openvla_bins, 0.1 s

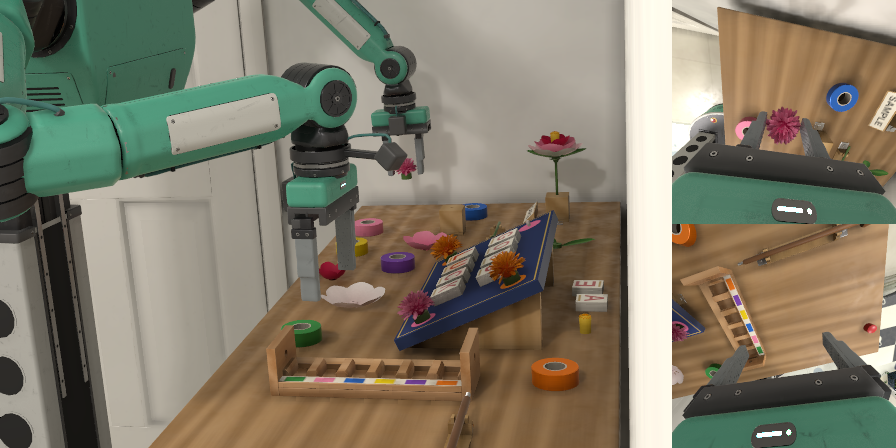R -8 58 1299, 7 97 24, -34 25 -91, 110. L 141 -112 2257, 11 96 25, 96 -4 -27, 49. Base. Camera 578, -8 -97 -25

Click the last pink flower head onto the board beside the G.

128 128 128 128 128 128 255 134 129 107 130 148 128 114 128 128 128
